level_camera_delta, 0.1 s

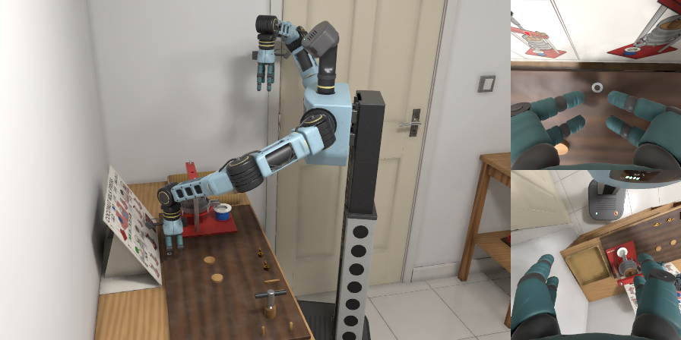R 45 441 1838, 0 100 0, -13 0 -99, 112, tips 19 -66 131, 19 66 131, -19 66 131, -19 -66 131. L -275 941 1438, 0 100 -1, -23 1 97, 26, tips 19 21 109, 19 -21 109, -19 -21 109, -19 21 109. Base. Camera 967, 0 40 92, 100 -1 0

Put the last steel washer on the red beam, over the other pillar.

R500500500 L500502500500500500499t500500499i500500500m500500500r500500500
